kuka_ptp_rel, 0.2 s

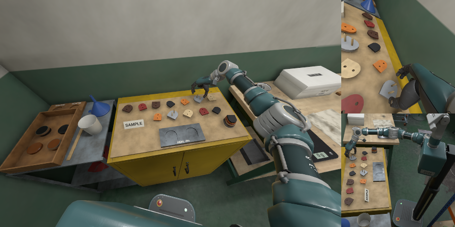R joints 77 20 -74 46 99 -62 -47, 715 -53 70, 0 0 -100, 44 90 0, 61, tips 15 11 124, 24 87 126, 6 87 125, -10 40 65, -22 39 59. Torso joints 744. Base. Head 12 51. Camera 130 13 559, 62 13 -78, 20 -98 0

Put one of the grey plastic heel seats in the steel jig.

PTP_REL {A1 -1.58, A2 -0.78, A3 0.56, A4 -1.75, A5 -0.02, A6 0.71, A7 -2.28}
GRIP(60.5)
SET_thumb({thumb_x 0.0, thumb_y 0.7, thumb_z 0.1})
SET_middle({middle_x 1.0, middle_y -0.2, middle_z 0.0})
SET_ring({ring_x 0.0, ring_y 0.8, ring_z -0.1})
SET_little({little_x -1.0, little_y 0.0, little_z 0.0})
